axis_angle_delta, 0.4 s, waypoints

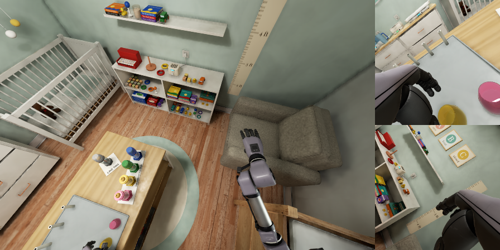R 407 -369 1163, 42 -38 -82, 89 2 45, 96, tips 15 -12 123, 26 105 124, 5 106 125, -16 106 122, -40 102 103. L 69 513 873, 0 -1 -100, -37 -93 1, 66, tips 15 -6 124, 24 -87 125, 5 -87 125, -11 -40 66, -27 -38 59. Base. Camera 224 -12 1799, 48 -9 -87, -19 -98 0

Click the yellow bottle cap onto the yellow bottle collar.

right position: 0.1 0.0 0.0; rotation: -0.46 -0.89 0.07 0.1; thumb: 0.0 0.0 0.0
left position: -0.8 0.3 -1.5; rotation: 0.00 0.00 1.00 2.0; gripper: 6.6; thumb: 0.0 0.0 0.0; index: 0.0 0.0 0.0; middle: 0.0 0.0 0.0; ring: 0.0 0.0 -0.1; little: 0.0 0.0 0.0
base: 0.0 0.0 0.0
